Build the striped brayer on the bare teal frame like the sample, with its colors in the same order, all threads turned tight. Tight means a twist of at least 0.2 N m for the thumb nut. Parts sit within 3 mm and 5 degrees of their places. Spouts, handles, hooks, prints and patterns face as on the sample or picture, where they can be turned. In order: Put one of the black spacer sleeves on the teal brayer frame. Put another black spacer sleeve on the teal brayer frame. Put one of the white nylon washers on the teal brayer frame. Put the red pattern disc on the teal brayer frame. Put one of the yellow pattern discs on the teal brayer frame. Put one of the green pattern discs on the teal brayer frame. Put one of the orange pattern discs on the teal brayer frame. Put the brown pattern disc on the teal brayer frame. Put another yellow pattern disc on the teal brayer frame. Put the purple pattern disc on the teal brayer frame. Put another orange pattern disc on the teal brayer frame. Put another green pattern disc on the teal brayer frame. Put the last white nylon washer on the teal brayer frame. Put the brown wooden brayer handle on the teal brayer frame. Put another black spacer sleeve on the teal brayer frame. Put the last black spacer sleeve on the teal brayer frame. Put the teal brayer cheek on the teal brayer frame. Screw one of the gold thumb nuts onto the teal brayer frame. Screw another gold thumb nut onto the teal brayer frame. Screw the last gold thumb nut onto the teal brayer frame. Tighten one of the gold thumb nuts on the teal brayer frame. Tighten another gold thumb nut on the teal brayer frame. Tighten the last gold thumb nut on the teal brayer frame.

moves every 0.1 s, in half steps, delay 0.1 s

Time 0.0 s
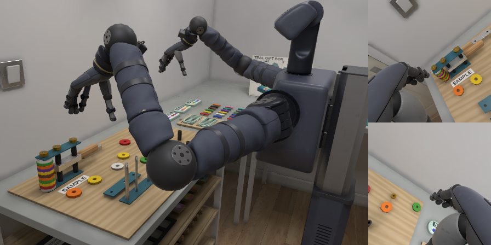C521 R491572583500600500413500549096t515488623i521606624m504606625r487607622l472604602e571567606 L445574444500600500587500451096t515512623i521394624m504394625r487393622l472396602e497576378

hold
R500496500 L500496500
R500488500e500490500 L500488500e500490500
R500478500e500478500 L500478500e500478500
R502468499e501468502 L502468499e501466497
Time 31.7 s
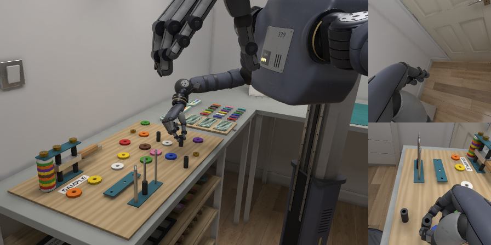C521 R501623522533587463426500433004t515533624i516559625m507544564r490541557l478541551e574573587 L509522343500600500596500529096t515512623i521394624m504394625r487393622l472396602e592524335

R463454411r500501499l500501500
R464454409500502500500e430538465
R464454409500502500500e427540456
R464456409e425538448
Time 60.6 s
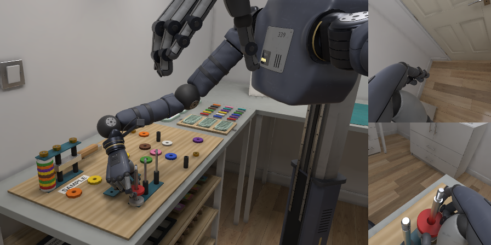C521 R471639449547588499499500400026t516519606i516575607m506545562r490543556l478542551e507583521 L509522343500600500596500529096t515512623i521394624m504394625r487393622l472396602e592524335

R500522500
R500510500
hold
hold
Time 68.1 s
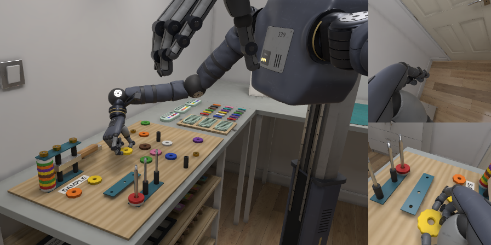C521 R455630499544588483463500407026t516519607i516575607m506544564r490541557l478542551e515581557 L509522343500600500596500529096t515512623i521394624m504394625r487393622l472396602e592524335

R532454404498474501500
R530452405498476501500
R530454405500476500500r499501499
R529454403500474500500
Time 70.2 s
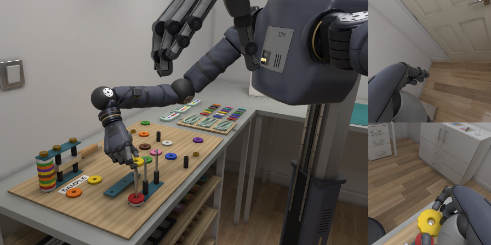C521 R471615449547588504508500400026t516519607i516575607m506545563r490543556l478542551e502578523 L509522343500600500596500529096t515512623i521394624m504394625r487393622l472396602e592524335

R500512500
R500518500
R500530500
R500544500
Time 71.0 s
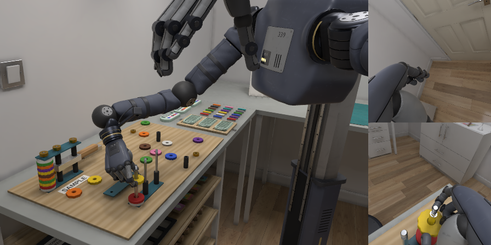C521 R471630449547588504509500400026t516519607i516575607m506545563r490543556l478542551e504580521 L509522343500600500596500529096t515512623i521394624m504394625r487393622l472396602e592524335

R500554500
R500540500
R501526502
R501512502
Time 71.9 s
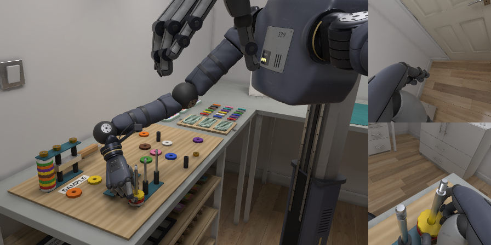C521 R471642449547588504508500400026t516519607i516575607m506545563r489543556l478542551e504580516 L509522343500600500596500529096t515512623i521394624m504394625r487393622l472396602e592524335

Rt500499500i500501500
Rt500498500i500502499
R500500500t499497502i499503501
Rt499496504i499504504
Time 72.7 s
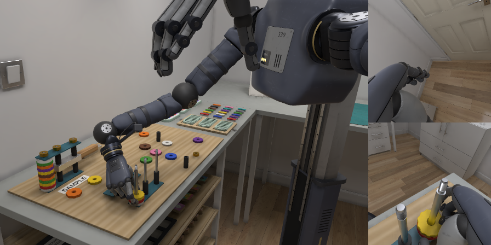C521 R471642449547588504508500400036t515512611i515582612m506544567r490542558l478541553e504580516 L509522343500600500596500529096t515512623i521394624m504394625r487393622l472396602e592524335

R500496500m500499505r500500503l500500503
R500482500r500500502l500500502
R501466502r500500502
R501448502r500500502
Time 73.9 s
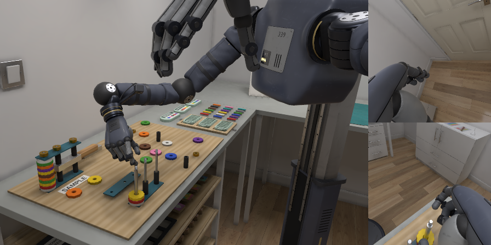C521 R471612452546589502504500400036t515512611i515582613m506544574r490540566l478539560e503579528 L509522343500600500596500529096t515512623i521394624m504394625r487393622l472396602e592524335

R498498556500526500500
R498520566499530498500
R498534573499532498500
R500544578500536500500
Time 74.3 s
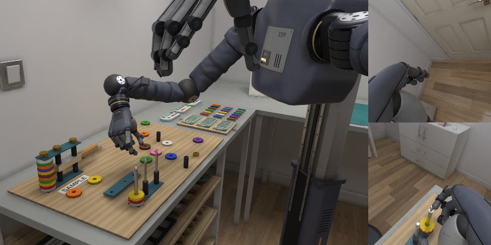C521 R471610463546588493485500401036t515512611i515582613m506544574r490540566l478539560e509583541 L509522343500600500596500529096t515512623i521394624m504394625r487393622l472396602e592524335

R498546579500536500500
R499546581500536500500
R500546578500536500500
R500548578500538500500
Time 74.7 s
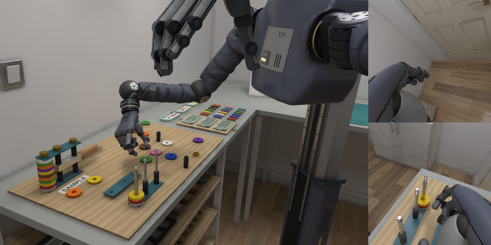C521 R471619480543588481459500409036t515512611i515582613m506544574r490540566l478539560e522586557 L509522343500600500596500529096t515512623i521394624m504394625r487393622l472396602e592524335

R500548578500538500500
R501548580500536500500
R501548580500536500500
R499546577500534500500
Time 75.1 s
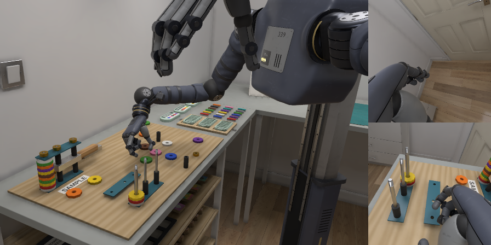C521 R471629496536588470436500423036t515512611i515582613m506544574r490540566l478539560e537587568 L509522343500600500596500529096t515512623i521394624m504394625r487393622l472396602e592524335

R501542570502532499500
R500536561502528499500
R501530551500524500500
R500522536500518500500
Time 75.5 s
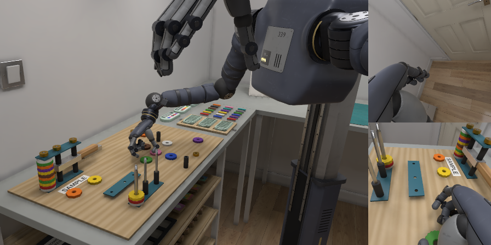C521 R471638511528588462420500440036t515512611i515582613m506544574r490540566l478539560e548586573 L509522343500600500596500529096t515512623i521394624m504394625r487393622l472396602e592524335

R500516523500512500500
R500508511
hold
hold
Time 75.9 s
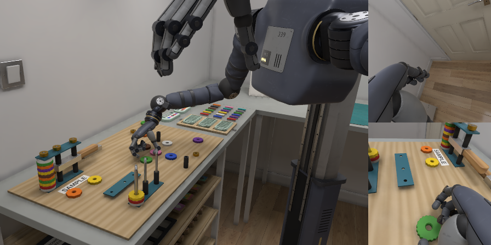C521 R470642517524588459414500449036t515512611i515582613m506544574r490540566l478539560e552586574 L509522343500600500596500529096t515512623i521394624m504394625r487393622l472396602e592524335

R500512500t500500501i500500501
R500524500
R502528499
R500524500
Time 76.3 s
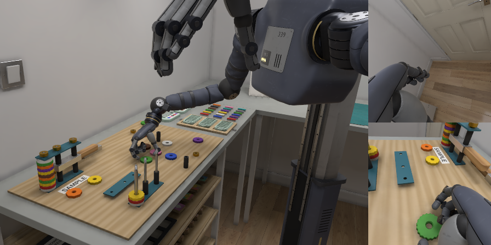C521 R470644517525588459414500448037t515511612i515582613m506544574r490540566l478539560e552587573 L509522343500600500596500529096t515512623i521394624m504394625r487393622l472396602e592524335

R500514500
hold
Ri500501500
hold
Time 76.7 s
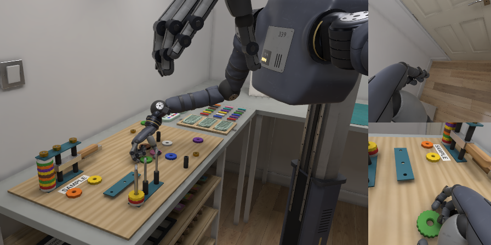C521 R470647517524588459414500448037t516511612i515582613m506544574r490540566l478539560e552587572 L509522343500600500596500529096t515512623i521394624m504394625r487393622l472396602e592524335

Rt500505495i501497494
Ri500496494
Rt500505496i500495496
Rt500505498i500495499
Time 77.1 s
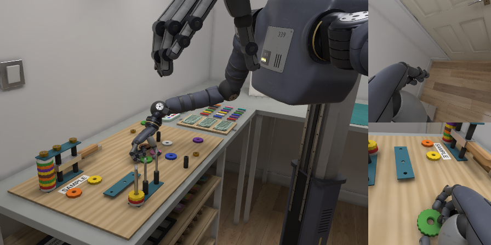C521 R471647517525588460414500448031t516515608i516578608m506544574r490540566l478539560e552587572 L509522343500600500596500529096t515512623i521394624m504394625r487393622l472396602e592524335

Rt501505499i501495500
Rt500502500i500499500
Rt500503499i500497499r500500499l501500499
Rt500506499i501494498m500500497r500500497l501500497
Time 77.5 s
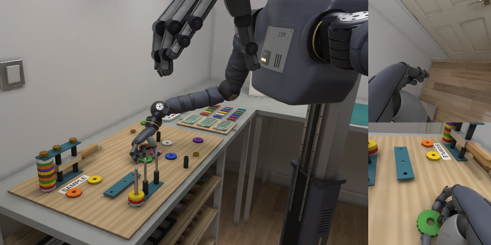C521 R471647517525588460414500448027t516518607i516576608m506544574r490540566l478539560e552587572 L509522343500600500596500529096t515512623i521394624m504394625r487393622l472396602e592524335

Rt501508498i502492497
Rm500500497r500500497l501500497
R500498500t501508498i501492498m500500497r500500497l501501497
R499484498m500500497
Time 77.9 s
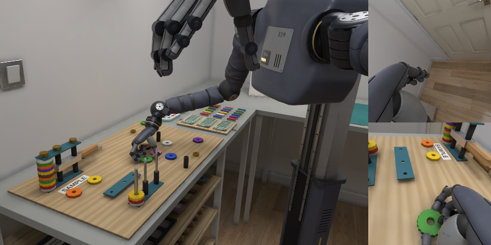C521 R471647517525588459414500448025t516519607i517575607m506544570r490540562l479539556e552587572 L509522343500600500596500529096t515512623i521394624m504394625r487393622l472396602e592524335

R499468492500496500500m500500497r500500497l500500498
R500458477500488500500m500500497l500500498
R500454458500480500500m500500497r500501497l500500498
R499452437500470500500e457504486
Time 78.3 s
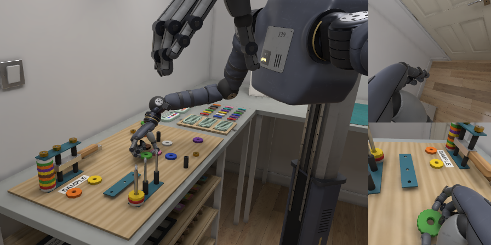C521 R471640513527588461417500444025t516519607i517575607m506544566r490540559l479540553e551586573 L509522343500600500596500529096t515512623i521394624m504394625r487393622l472396602e592524335

R498448422500464500500m500501497r500501498l500501499
R498444416500462500500
R500444415500462500500
R502446416500460500500r500501499l500501499
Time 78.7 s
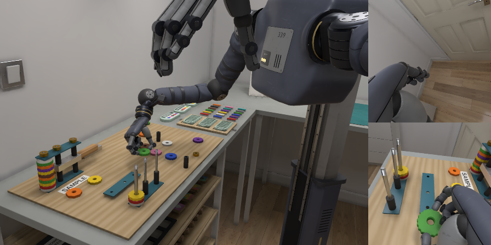C521 R470629497536588470435500424026t516519607i517575607m506545563r490541557l478541552e539587569 L509522343500600500596500529096t515512623i521394624m504394625r487393622l472396602e592524335

R501446417500460500500
R500444415500462500500
R500444415500462500500r499502499
R500444415498460501500
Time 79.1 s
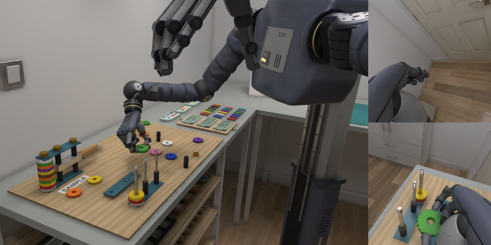C521 R471618480543588481459500409026t516519607i517575607m506545563r490542556l478541551e523586559 L509522343500600500596500529096t515512623i521394624m504394625r487393622l472396602e592524335

R500446415497460499500
R502446415499462498500
R503448418500464500500
R503462429501468502500
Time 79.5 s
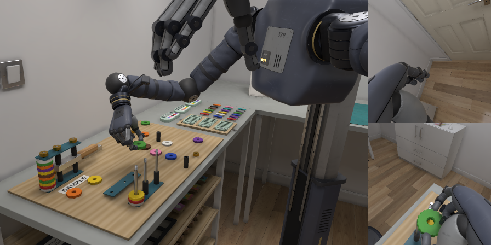C521 R471606462547588494487500401026t516519607i517575607m506545563r490543556l478541551e508582542 L509522343500600500596500529096t515512623i521394624m504394625r487393622l472396602e592524335

R501482442500472500500
R500504458500480500500
R500520470498488501500
R500536483498492501500
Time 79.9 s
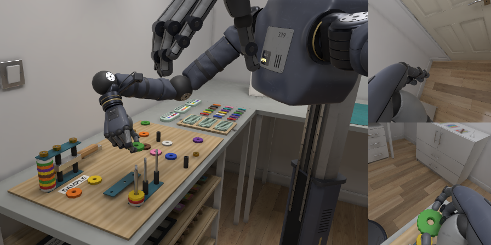C521 R471603452547588502505500400026t516519607i517575607m506545563r490543556l478541551e500577528 L509522342500600500596500529096t515512623i521394624m504394625r487393622l472396602e592524335

R501544491500496500500
R501540496
R499532498
R500518500
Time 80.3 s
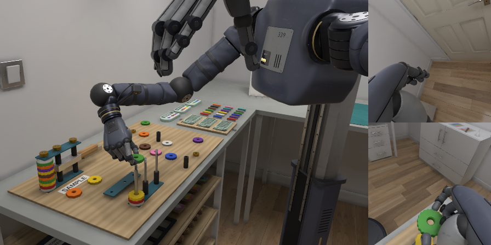C521 R471612449547588504508500400026t516519607i517575607m506545563r490543556l478541551e500577524 L509522343500600500596500529096t515512623i521394624m504394625r487393622l472396602e592524335

hold
hold
hold
R501502502
hold
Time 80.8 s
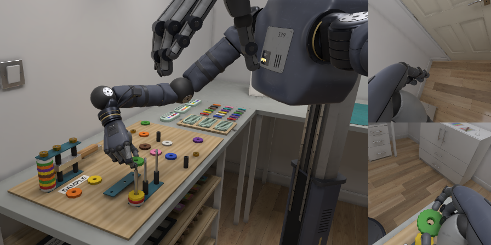C521 R471614449547588504508500400026t516519607i517575607m506545563r490543556l478541551e501578524 L509522343500600500596500529096t515512623i521394624m504394625r487393622l472396602e592524335

R501506502
R501508502
R501512502
R500512500500498500500
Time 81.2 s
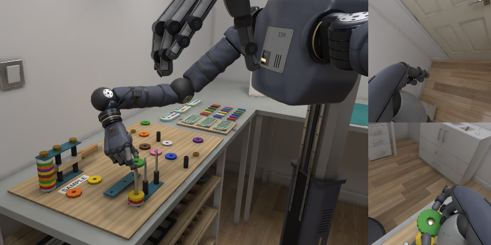C521 R471615449547588504508500400026t516519607i517575607m506545563r490543556l478541551e501578524 L509522343500600500596500529096t515512623i521394624m504394625r487393622l472396602e592524335

R500518500
R500526500
R502540499
R500550500
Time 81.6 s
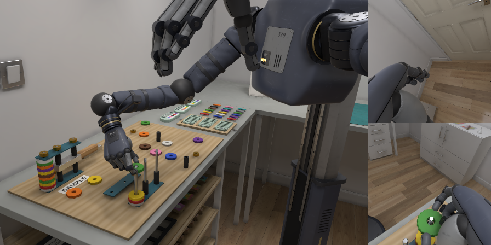C521 R471620449547588504509500400026t516519607i517575607m506545563r490543556l478541551e502578523 L509522343500600500596500529096t515512623i521394624m504394625r487393622l472396602e592524335

R500558500
R500560500
R500556500
R501548502
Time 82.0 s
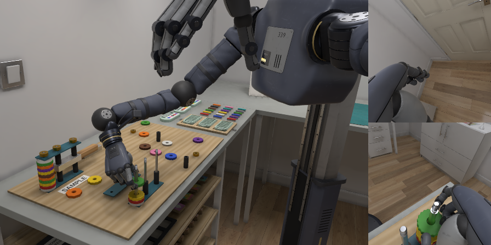C521 R471632449547588504509500400026t516519607i517575607m506545563r490543556l478541551e503580520 L509522343500600500596500529096t515512623i521394624m504394625r487393622l472396602e592524335

R501536502
R500524500
R500512500
hold
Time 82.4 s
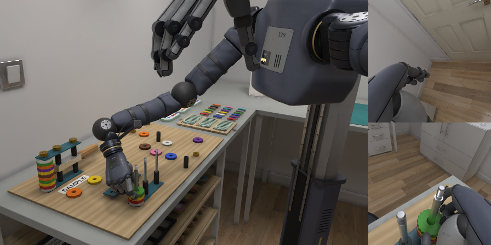C521 R471639449547588504509500400026t516519607i516575607m506545563r490543556l478541551e504580517 L509522343500600500596500529096t515512623i521394624m504394625r487393622l472396602e592524335

hold
hold
Rt500504499i500495499
Rt499500500i500499500
Rt499499500i500501500
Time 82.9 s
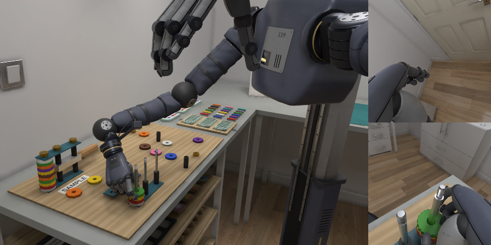C521 R471639449547588504509500400026t516519607i516575608m506545563r490543556l478541551e504580517 L509522343500600500596500529096t515512623i521394624m504394625r487393622l472396602e592524335

Rt499497501i500503500
Rt500496502i500504502
Rt499494505i499505505m500499503r500499502l500499501
Rt500496504m500500506r501496504l501497503
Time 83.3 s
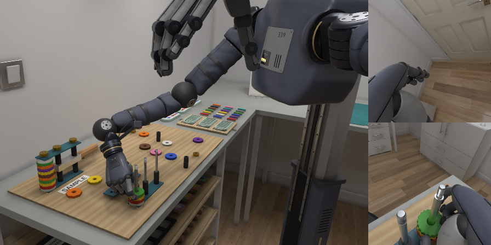C521 R471639449547588504509500400032t516515608i516580609m506545563r490543556l478541551e504580517 L509522343500600500596500529096t515512623i521394624m504394625r487393622l472396602e592524335

Rm500500506r500499505l501498505
Rm500500506r500499503l501499503
Rm500499505r500501504l500500502
R500492500m500499504r500500504l500501503
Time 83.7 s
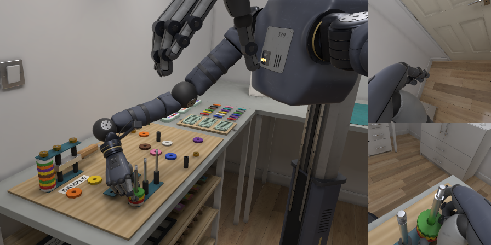C521 R471639449547588504509500400036t516512612i515582613m506544571r490541561l479539555e504580517 L509522343500600500596500529096t515512623i521394624m504394625r487393622l472396602e592524335

R500476500
R501454502r500500502l500500503
R501436502r500500502
R500420500r500499501
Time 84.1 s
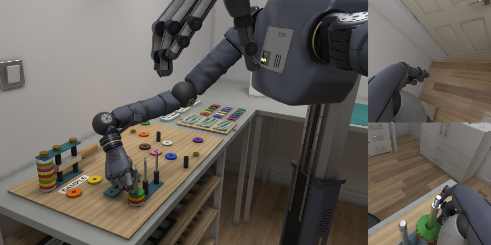C521 R471633449547588504509500400036t516512612i515582613m506543574r490541565l478539559e504580519 L509522343500600500596500529096t515512623i521394624m504394625r487393622l472396602e592524335

R500406500r500499501l501500501
R499406509500504500500
R497424527500510500500
R496454554499518498500
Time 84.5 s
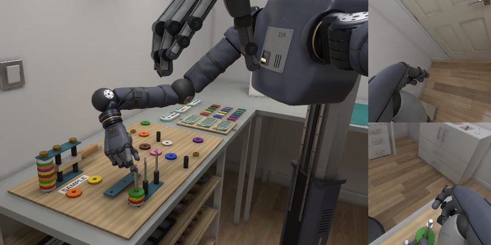C521 R471614451546589503507500400036t516512612i515582613m506543574r490540566l479539560e502579524 L509522343500600500596500529096t515512623i521394624m504394625r487393622l472396602e592524335

R493488583499526498500
R492512603499532498500
R490520610499534498500
R490522611500536500500
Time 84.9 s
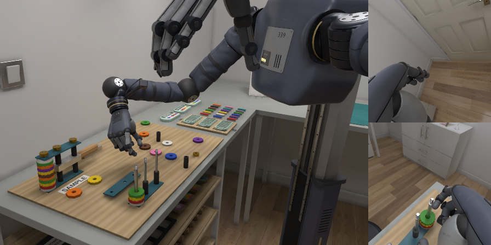C521 R470612468546588494487500401036t516512612i515582613m506543574r490540566l479539560e507582541 L509522343500600500596500529096t515512623i521394624m504394625r487393622l472396602e592524335

R492522609500536500500
R492522609502536499500
R492522609501536497500
R492522609500536500500
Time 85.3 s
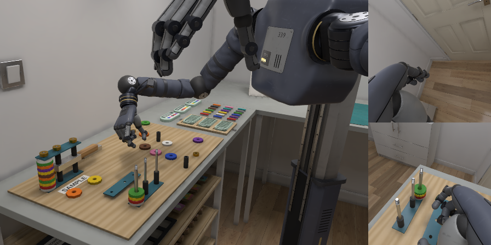C521 R468616491543588482461500408036t516512612i515582613m506543574r490540566l479539560e520583560 L509522343500600500596500529096t515512623i521394624m504394625r487393622l472396602e592524335

R492522609500536500500
R491522607500534500500
R491522607500534500500
R491522607500536500500
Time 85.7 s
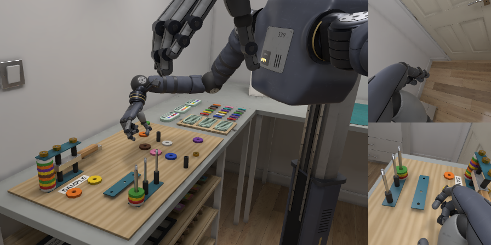C521 R466621514537588471438500421036t516512612i515582613m506543574r490540566l479539560e533581575 L509522343500600500596500529096t515512623i521394624m504394625r487393622l472396602e592524335

R492522609500536500500
R494522608502536499500
R494522608502536499500
R491522607500536500500
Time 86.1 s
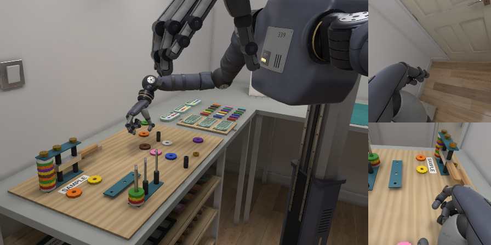C521 R464625537528588462419500441036t516512612i515582613m506543574r490540566l479539560e545577583 L509522343500600500596500529096t515512623i521394624m504394625r487393622l472396602e592524335

R491522607500536500500
R493522606500536500500
R493522606502534499500
R492520604502534499500
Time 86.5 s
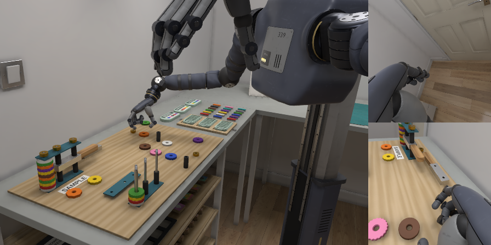C521 R462630559517588456407500464036t516512612i515582613m506543574r490540566l479539560e553576586 L509522343500600500596500529096t515512623i521394624m504394625r487393622l472396602e592524335

R493520600500534500500
R494526580500528500500
R497536552502518499500
R498540524502508499500
